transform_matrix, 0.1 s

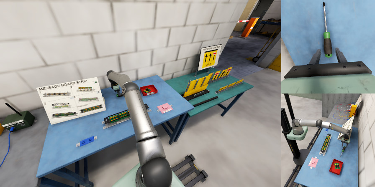R 749 -181 58, 3 -20 -98, -92 39 -10, 50. Base. Camera 1 100 713, 61 -44 -66, -59 -81 0
matrix: -0.399 -0.917 0.027 0.749 -0.901 0.386 -0.196 -0.181 0.169 -0.103 -0.980 0.058; gripper: 0.050
base: 0.000 0.000 0.000

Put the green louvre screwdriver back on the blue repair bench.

matrix: -0.400 -0.916 0.027 0.725 -0.901 0.388 -0.195 -0.174 0.168 -0.103 -0.980 0.098; gripper: 0.090
